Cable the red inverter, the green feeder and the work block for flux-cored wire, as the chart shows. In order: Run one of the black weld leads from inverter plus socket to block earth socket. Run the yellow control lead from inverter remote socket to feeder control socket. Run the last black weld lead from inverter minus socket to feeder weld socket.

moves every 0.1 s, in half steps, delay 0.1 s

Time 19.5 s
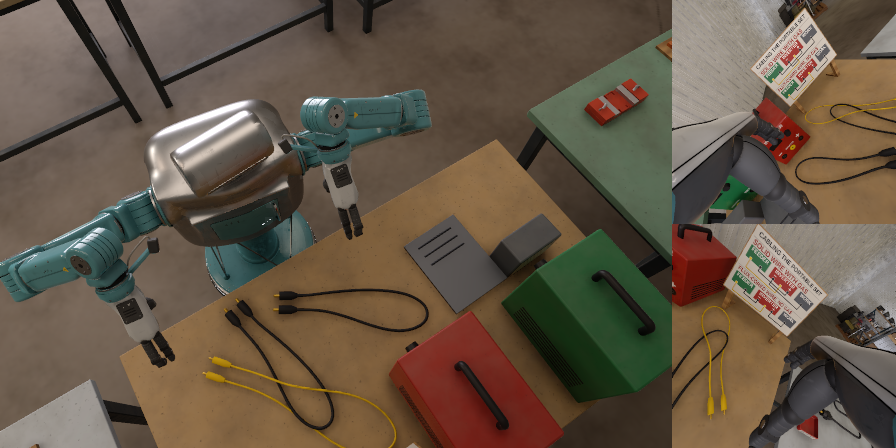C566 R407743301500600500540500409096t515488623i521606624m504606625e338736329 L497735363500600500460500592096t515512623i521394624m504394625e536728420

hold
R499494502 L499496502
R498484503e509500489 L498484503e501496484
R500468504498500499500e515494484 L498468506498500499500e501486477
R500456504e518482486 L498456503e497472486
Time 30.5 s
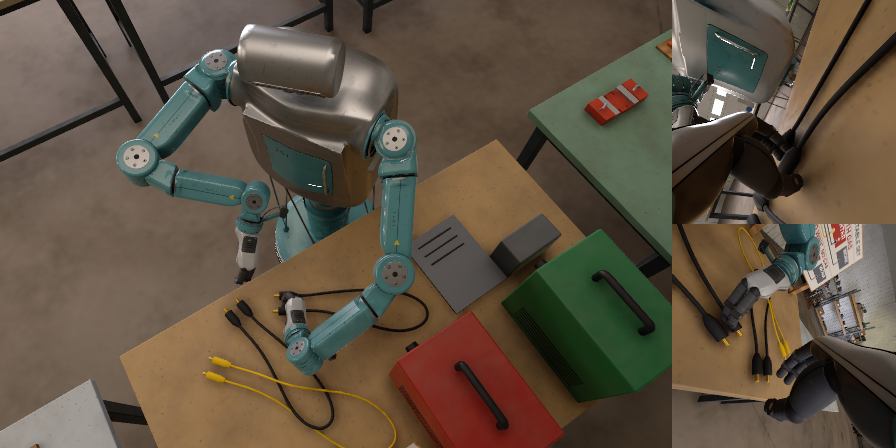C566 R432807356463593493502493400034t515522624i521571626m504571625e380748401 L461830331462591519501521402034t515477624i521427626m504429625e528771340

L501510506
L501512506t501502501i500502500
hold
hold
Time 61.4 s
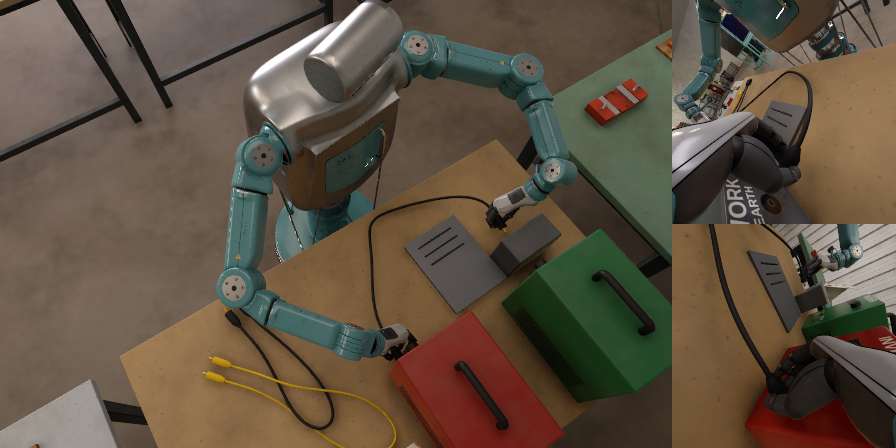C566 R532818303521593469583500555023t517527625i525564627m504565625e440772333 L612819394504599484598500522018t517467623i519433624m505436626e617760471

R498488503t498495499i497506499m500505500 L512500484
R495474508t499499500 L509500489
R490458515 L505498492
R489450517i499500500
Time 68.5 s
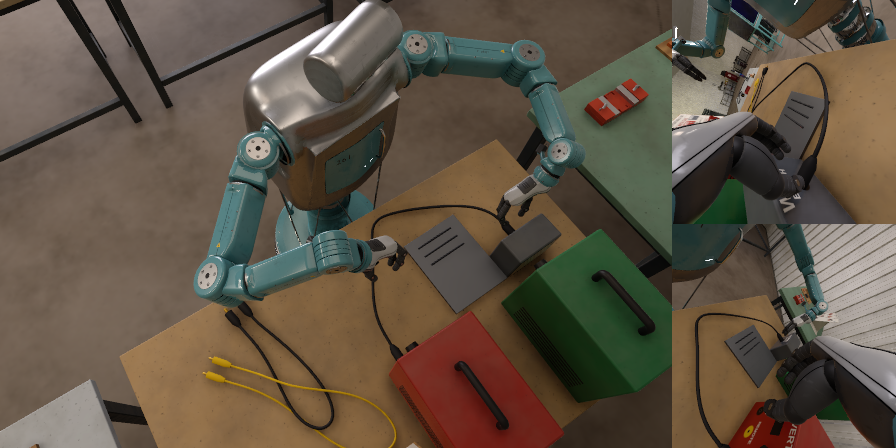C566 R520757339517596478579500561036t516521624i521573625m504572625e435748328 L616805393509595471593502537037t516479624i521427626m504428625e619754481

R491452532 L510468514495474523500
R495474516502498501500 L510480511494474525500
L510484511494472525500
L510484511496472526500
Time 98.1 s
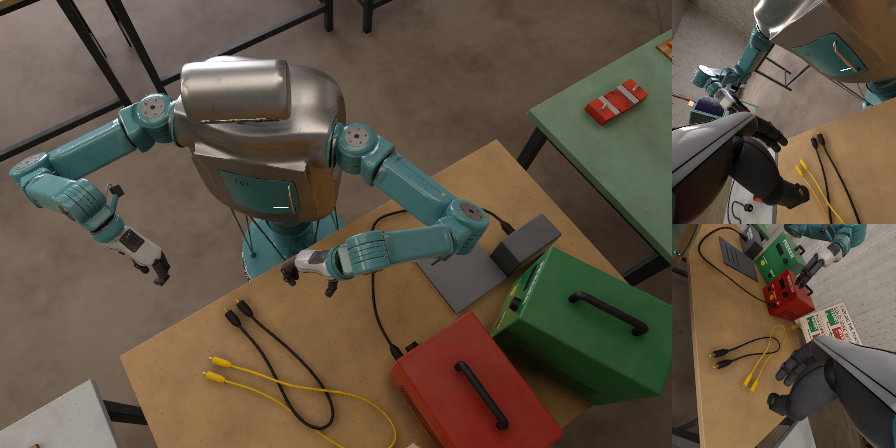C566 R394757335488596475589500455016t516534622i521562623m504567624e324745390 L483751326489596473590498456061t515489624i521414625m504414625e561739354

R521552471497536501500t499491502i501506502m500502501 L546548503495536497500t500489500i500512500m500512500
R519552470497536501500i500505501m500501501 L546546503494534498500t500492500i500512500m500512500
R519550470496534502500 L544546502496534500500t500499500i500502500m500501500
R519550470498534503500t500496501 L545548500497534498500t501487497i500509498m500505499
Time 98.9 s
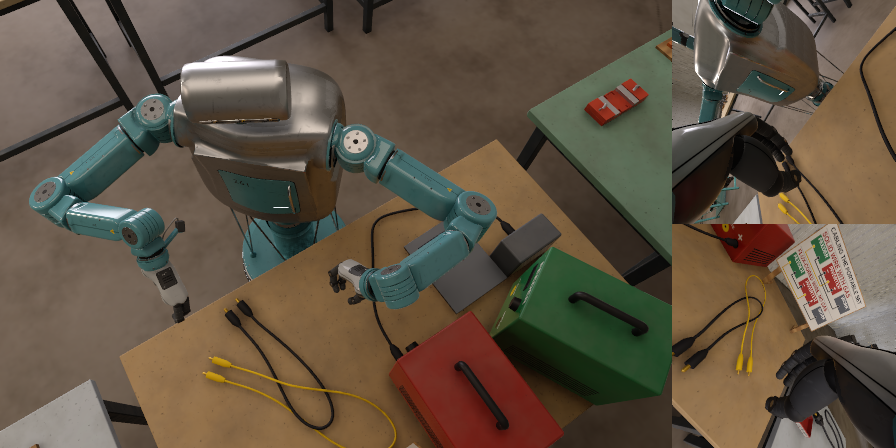C566 R401779323475595483555500417028t515525624i521568625m504568625e334753378 L501771327477594475556492418022t516470623i521434625m504432625e569747363

R519550470496536502500 L545546500497534498500e511502516
R519552470496534502500 L545548500495536497500
R519552470496534502500 L544546502494536498500
R519552470497534501500e550522470 L544548502496534500500
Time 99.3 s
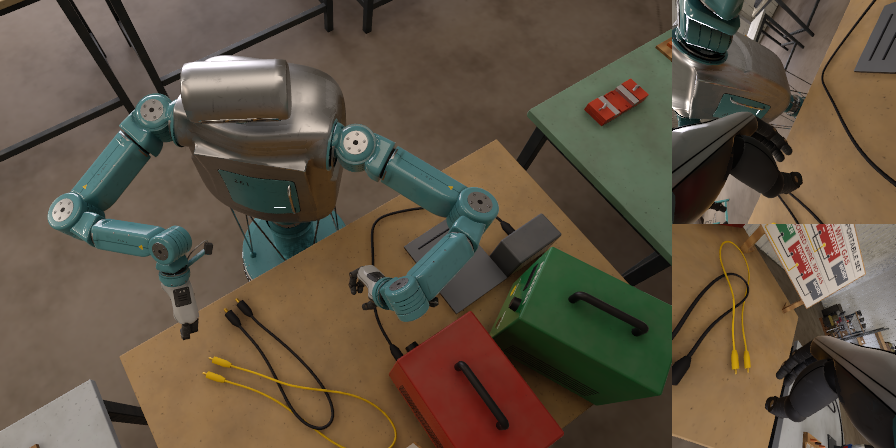C566 R405790317470595489532499405028t515525624i521568625m504568625e343758371 L511781328472594479533489406028t515474624i521431626m504431625e571748366

R519550470497536501500 L544546502497534498500
R519550470497536501500 L537538502497528498500
R519552470499536502500 L526528500497520498500
R519552470498534503500 L514514500498512499500
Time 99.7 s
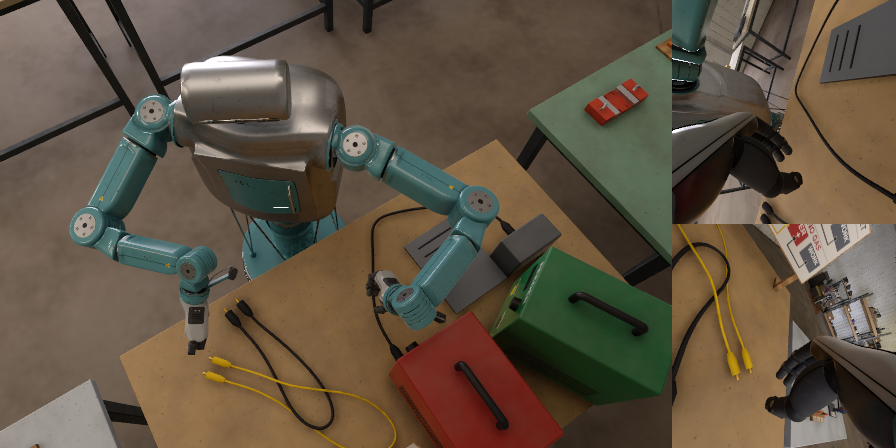C566 R409801310467594496506498400028t515525624i521568625m504568625e354763365 L519790328468593483512486402028t515474624i521431626m504431625e572750368

R519552470496534502500
R516552470497534501500 L500500500
R516550470497534501500 L500500500
R515542476497528501500
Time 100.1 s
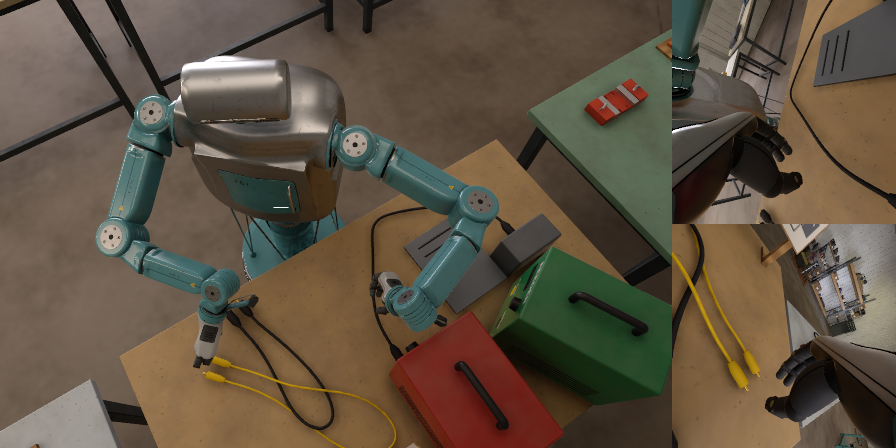C566 R413812304466594503480496402028t515525624i521568625m504568625e368769362 L520791328468593484508486401028t515474624i521431626m504431625e572750369

R512532481497522501500
R506518490497512501500
hold
hold
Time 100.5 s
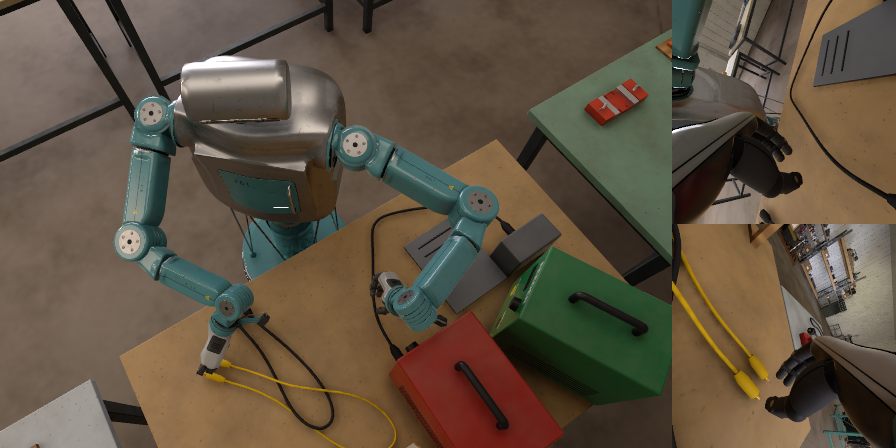C566 R415818301466594507467495406028t515525624i521568625m504568625e377772361 L520791328468593484509486401028t515474624i521431626m504431625e572750369

hold
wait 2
R501500498
hold
hold
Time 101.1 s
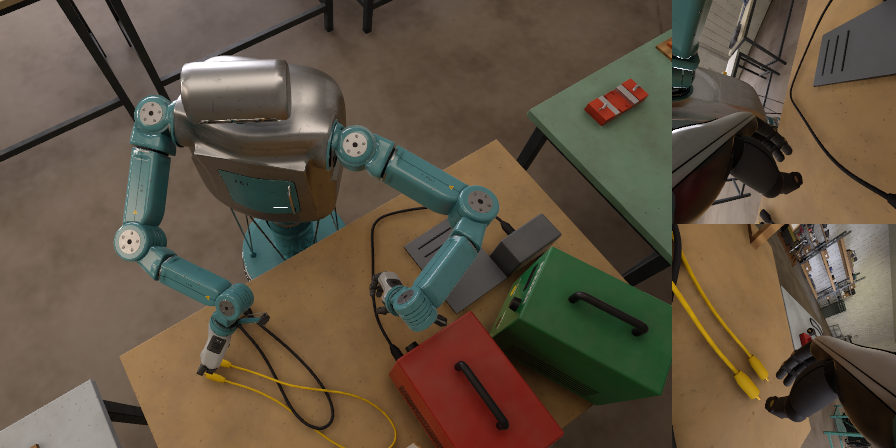C566 R415818301466594506467494406028t515525624i521568625m504568625e377772361 L520791328468593484509486401028t515474624i521431626m504431625e572750369

hold
R508512498496498502500
R517524496491498504500e512506500
R519536496489498503500 L503500499
R518542495489496503500
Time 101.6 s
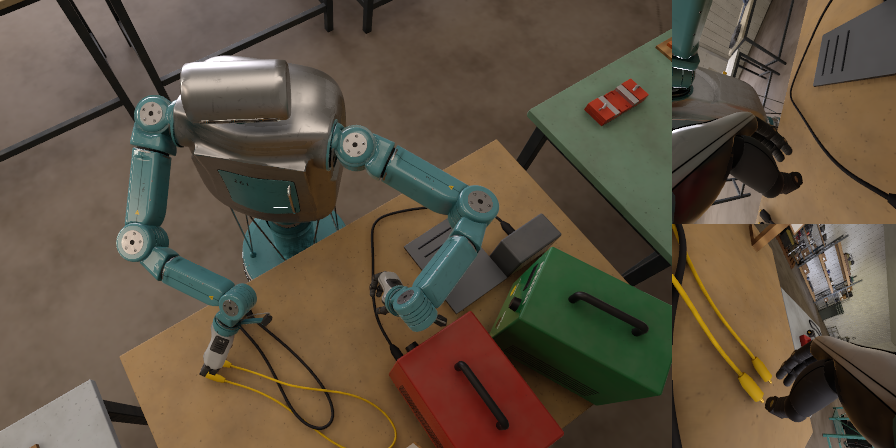C566 R417820300465594503468491406028t515525624i521568625m504568625e379773361 L520791328468593484509486401028t515474624i521431626m504431625e572750369

R511542497 L500500500
R504534500
R500526500
R500520500
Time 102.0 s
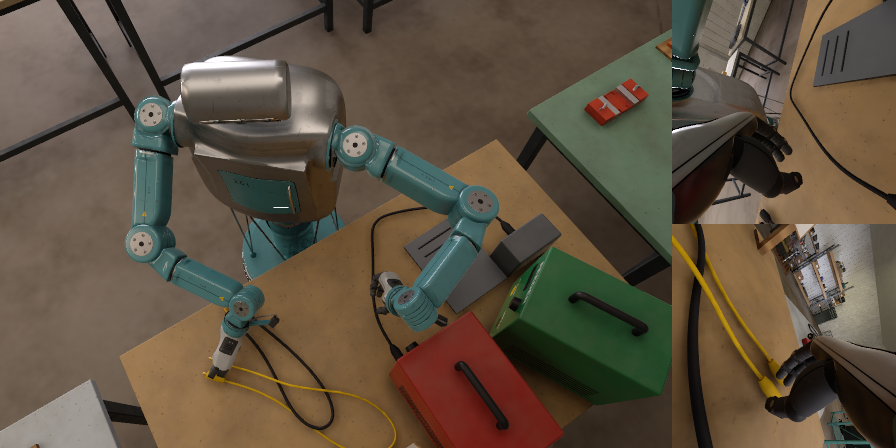C566 R419828300464593498470486406028t515525624i521568625m504568625e382776362 L520791328468593484509486401028t515474624i521431626m504431625e572750369

hold
hold
hold
R501504503506500499500t501503500i500498500m500497500
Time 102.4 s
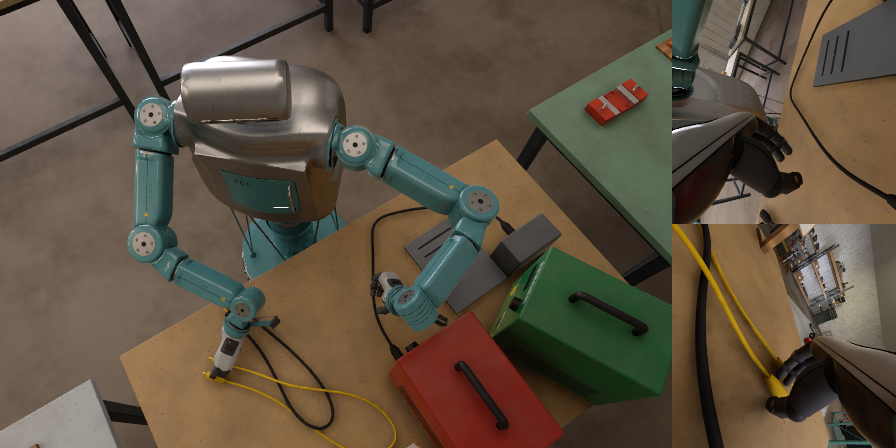C566 R419830300464593498470486406028t514525624i521568625m504568625e382777362 L520791329468593484509486401028t515474624i521431626m504431625e572750369

R500504504511500497500t501505500i500496500m500495500
R501504506511500497500i500496500m500495500
R500504504509500496500t500504500i500496500m500495500
R501502503t500503500i500495500m500495500
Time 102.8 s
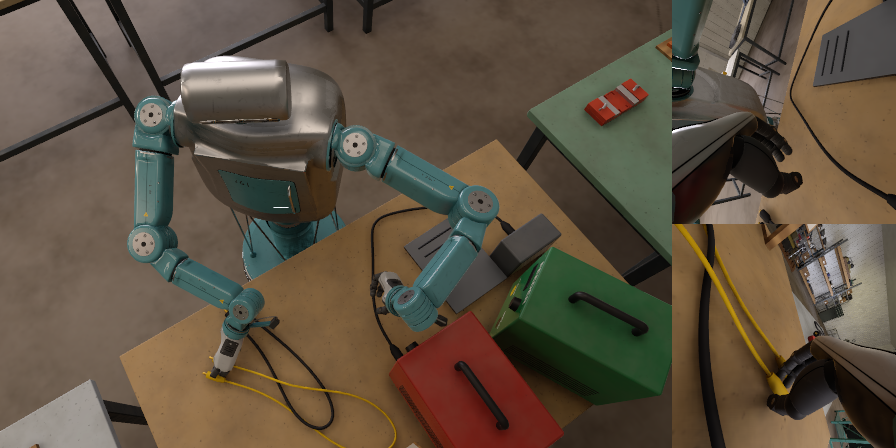C566 R420831300465594503470492405020t515530624i521565625m504564625e383777362 L520791328468593484509486401028t515474624i521431626m504431625e572750369

Rt500503500i500501500m500499500
Rt500503500m500501500
R500500500t501503499i500497499m500498499
R500488500t501510497i500490498m500494498
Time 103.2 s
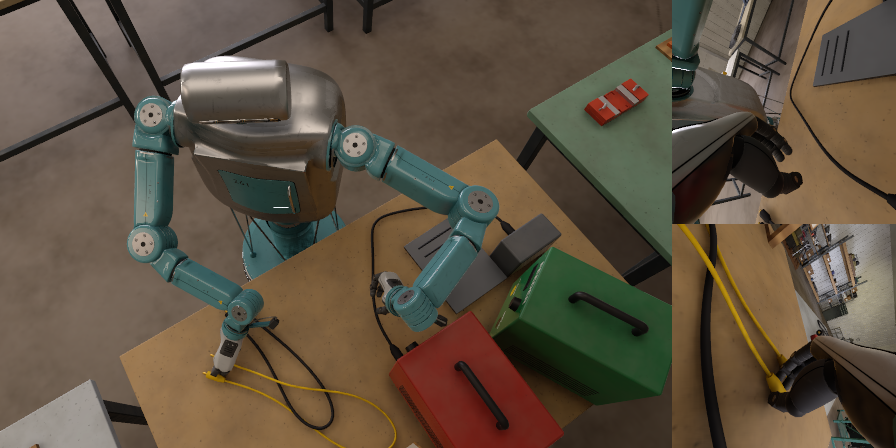C566 R420831301466594505470494405015t515533624i521564625m504562625e383777362 L520791328468593484509486401028t515474624i521431626m504431625e572750369

R497474501t502516494i500485496m501491497
R487460501497498501500i499489497m501494498
R473452502491496499500t501512496i499492497m500496498
R447464502486490496500e420486511
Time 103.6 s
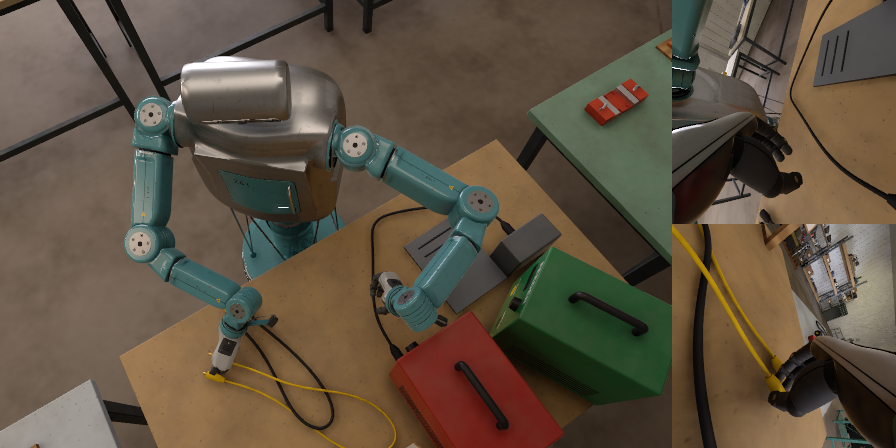C566 R419826301466594504470494405012t515533624i521561625m504559625e380776362 L520791328468593484509486401028t515474624i521431626m504431625e572750369

R423482506480486494500t501513496e394492525
R410490512481484493500t501516495i500490497m501495498e383496542
R410492515485482490500t502518494i500489496m501494498e386494553
R410492515488482490500t502519493i500488496e391488561
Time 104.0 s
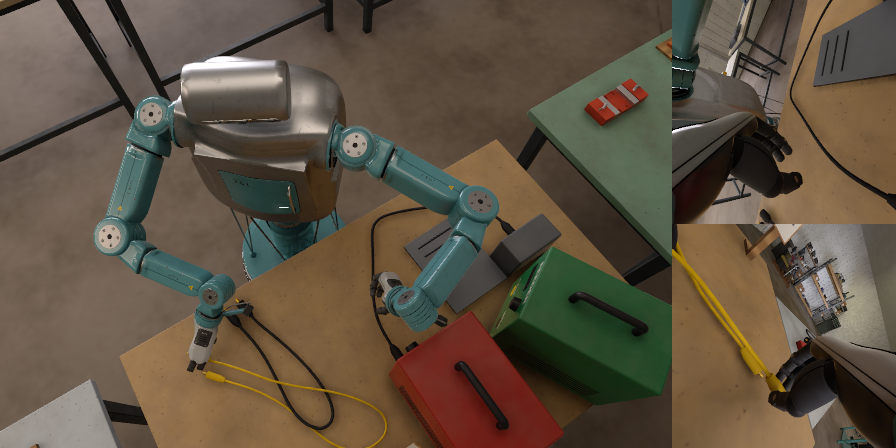C566 R405821302470595489479483404012t515533624i521561625m504559625e360774366 L520791328468593484509486401028t515474624i521431626m504431625e572750369

R412494516490482489500
R426494512494486491500t502518493
R444494510494490494500
R471496505
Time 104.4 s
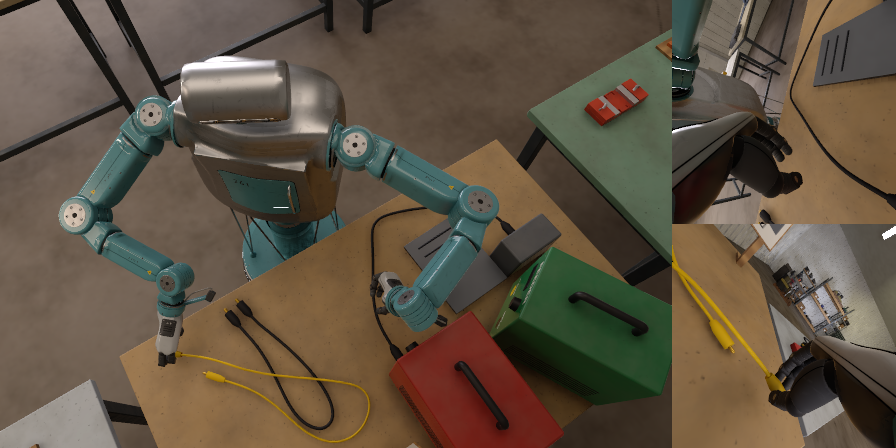C566 R387819304479595479489476403011t515534624i522561625m504560625e340771379 L520791328468593484509486401028t515474624i521431626m504431625e572750369

R487500501498498499500t501511496i499492497m500495498
R498500499
hold
Rt501513496i499493498m500496498
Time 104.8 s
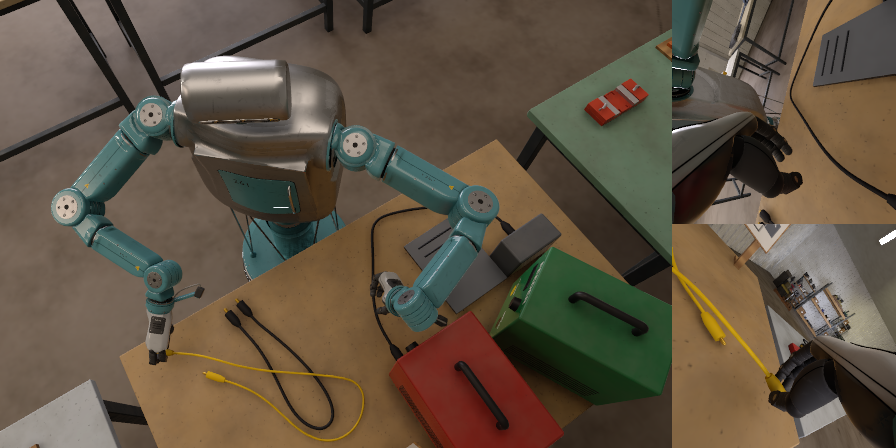C566 R383819304481595477492475404012t515533624i522561625m504560625e336771383 L520791328468593484509486401028t515474624i521431626m504431625e572750369

R503500499
R506500499 B501500499
R509500501500498500500 B502499497
R515500502 B503498496
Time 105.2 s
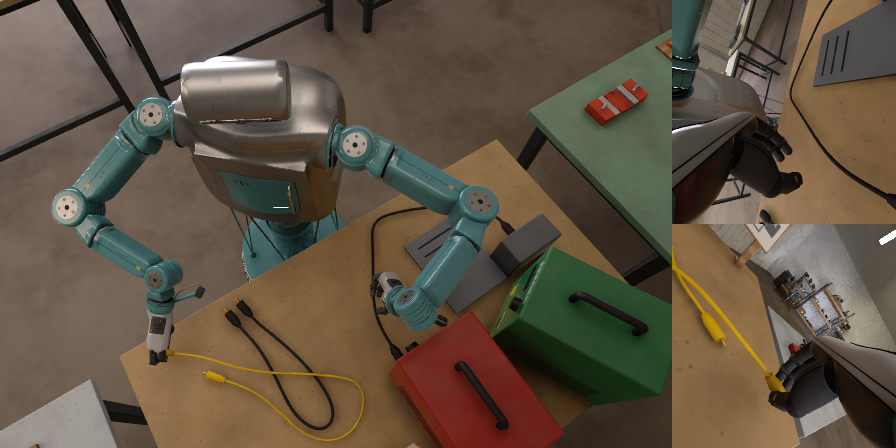C566 R384819304481595477491475404012t515533623i521562625m504560625e336771383 L520791328468593484509486401028t515474624i521431626m504431625e572750368

R519502503500498500500 B504497495
R525500502500498500500 B505496493
R528500504500496500500 B506495492
R531500503500496500500e513500487 B508494491
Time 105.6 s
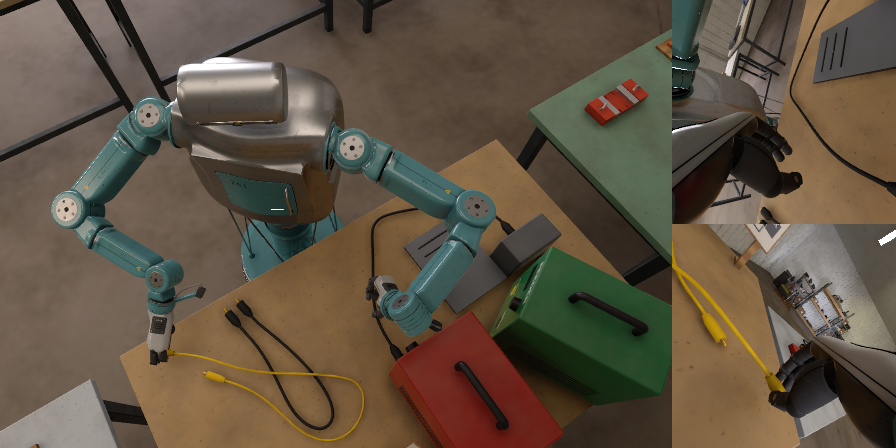C566 R384819304480595477491475404012t515534623i521562625m504560625e335772382 L517791326468593484507486401028t515474624i521431626m504431625e569750365

R536502504500496500500e515500484 B509493490
R538500503500494500500 B509493488
R545500504501494498500 B509493487
R546498505500494500500 B510492487
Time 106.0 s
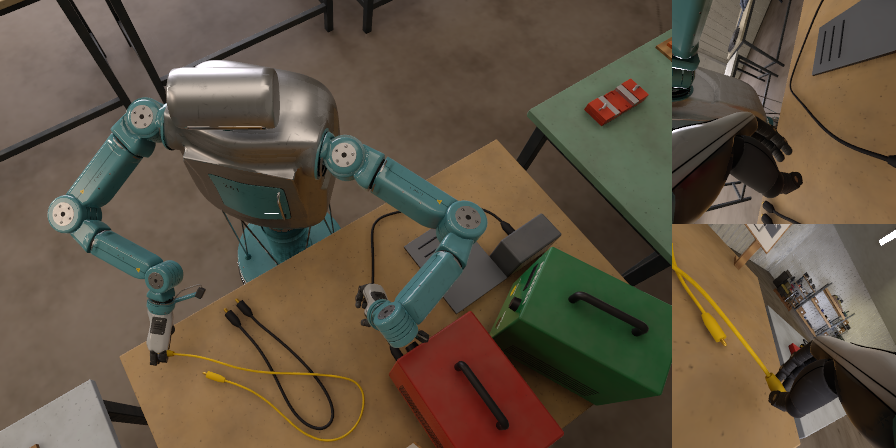C566 R384819304481595477492475404012t515534623i521562625m504560625e333772379 L510791321468593485504486401028t515474624i521431626m504431625e563750358

R551500506500494500500 B511492486
R551500506500494500500 B512491485
R553500505500494500500 B512491485
R557500507500492500500e528504478 B513490484
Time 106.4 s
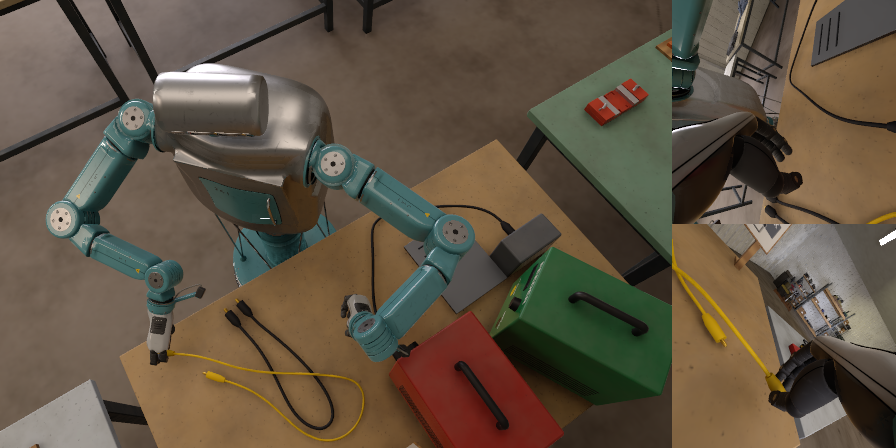C566 R384819304481595477492475404012t515534623i521562625m504560625e332774377 L500791314467593487500486401028t515474624i521431626m504431625e555750350

R558502508500492500500e531504477 B513490483
R558500506500492500500e533506478 B513490483
R558500506501494498500e534508479 B513490483
R560500507501494498500e535508477 B513490483
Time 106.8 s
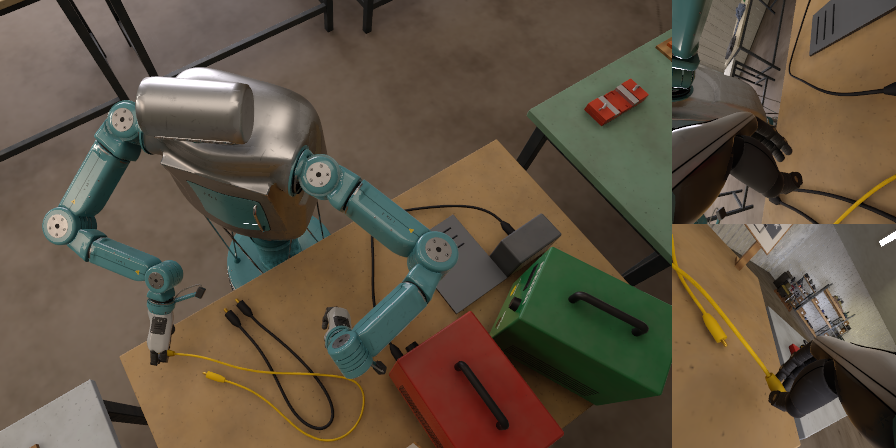C566 R384819304481595477492475404012t515534623i521562625m504560625e330776373 L488791307466593488495486401028t515474624i521431626m504431625e545750340

R558500508500492500500 B513490484
R557500507500492500500 B513490484
R558500506500492500500 B513490484
R555500506500494500500 B512490484
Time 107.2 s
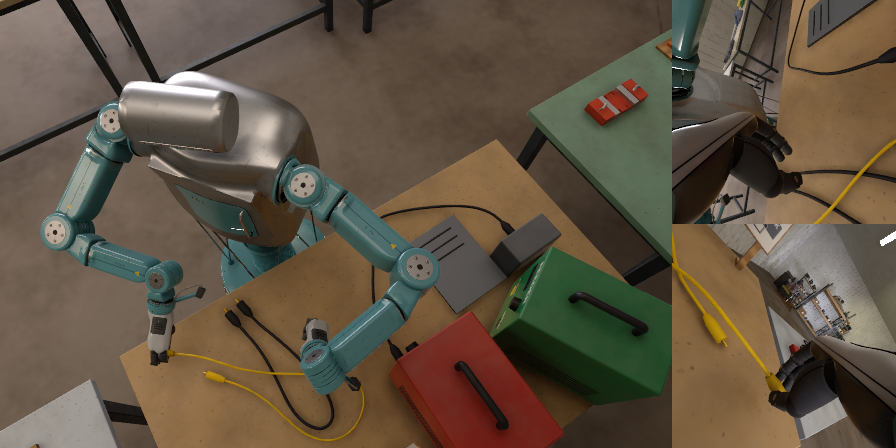C566 R384819304481595477492475403012t515534623i521562625m504560625e328778370 L476791301466593490490486402028t515474624i521431626m504431625e535750331

R555500506500494500500 B512491484
R552500507500494500500e532502483 B512491485
R549500505500494500500e530500483 B511492486
R545498504500494500500e528502485 B510492487
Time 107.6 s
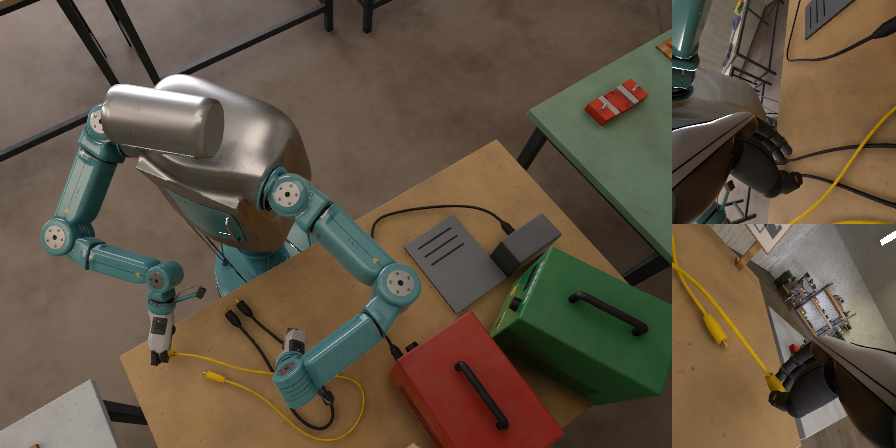C566 R385819304481595477492475403012t515534623i521562625m504560625e328779368 L465791296465593492485486402028t515474624i521431626m504431625e524750322

R543498506500494500500e527504487 B510493488
R539500506500494500500e526504488 B509493489
R536500504e523504491 B508494489
R533500504500496500500e521502492 B507494490
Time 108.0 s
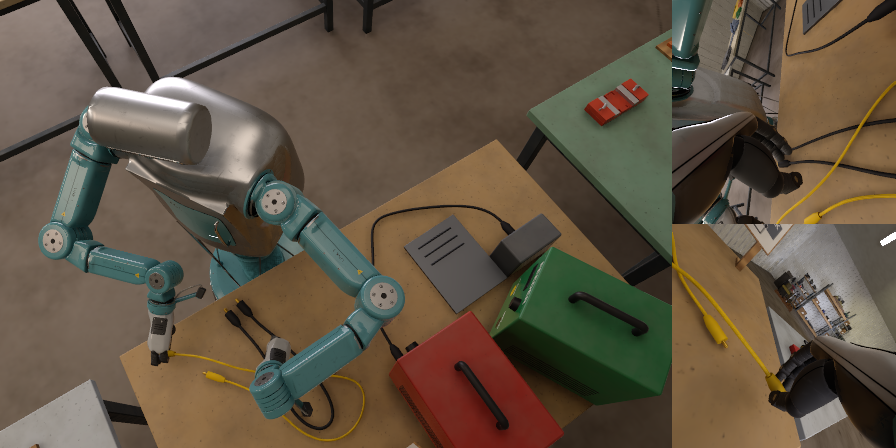C566 R385819304481595477492475403012t515534623i521562625m504560625e327780366 L455791292465593493481486403028t515474624i521431626m504431625e516750316

R528500504e519502493 B506495492
R524500503500496500500e515502495 B505496494
R518500502e510502495 B504497495
R513500501 B503498496
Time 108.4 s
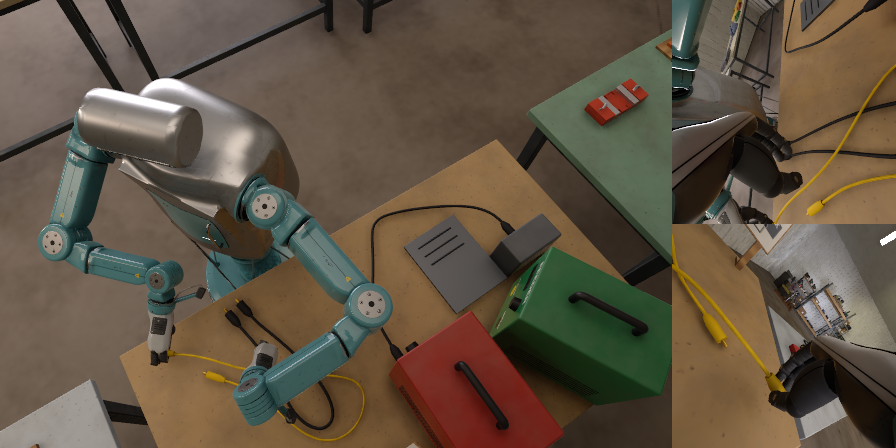C566 R384819304481595477492475403012t515534623i521562625m504560625e327780365 L449791289465593494479486403028t515474624i521431626m504431625e510750312

R509500501 B502499498
hold
hold
hold
